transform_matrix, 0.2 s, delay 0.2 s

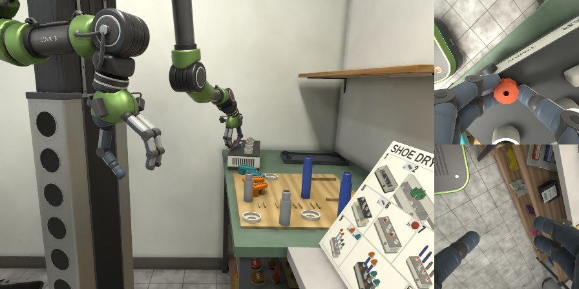R 199 -219 239, 37 0 -93, 93 0 37, 60, tips 0 -39 145, 12 38 146, -12 38 146. L 134 665 100, 0 -1 -100, 43 90 -1, 16, tips 0 18 146, 12 -15 146, -12 -14 147. Base. Camera 520 -685 396, -32 92 -21, 94 33 1
right matrix: 0.000 0.929 0.371 0.199 1.000 0.000 0.000 -0.219 0.000 0.371 -0.929 0.239; gripper: 0.060; thumb: 0.000 -0.039 0.145; index: 0.012 0.038 0.146; middle: -0.012 0.038 0.146
left matrix: -0.901 0.434 -0.003 0.134 0.434 0.901 -0.008 0.665 0.000 -0.009 -1.000 0.100; gripper: 0.016; thumb: 0.000 0.018 0.146; index: 0.012 -0.015 0.146; middle: -0.012 -0.014 0.147
base: 0.000 0.000 0.000

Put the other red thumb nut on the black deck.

right thumb: 0.000 -0.040 0.145; index: 0.012 0.037 0.146; middle: -0.012 0.037 0.146
left matrix: -0.901 0.434 -0.003 0.134 0.434 0.901 -0.007 0.665 0.000 -0.008 -1.000 0.094; gripper: 0.001; thumb: 0.000 0.010 0.143; index: 0.012 -0.009 0.144; middle: -0.012 -0.005 0.144
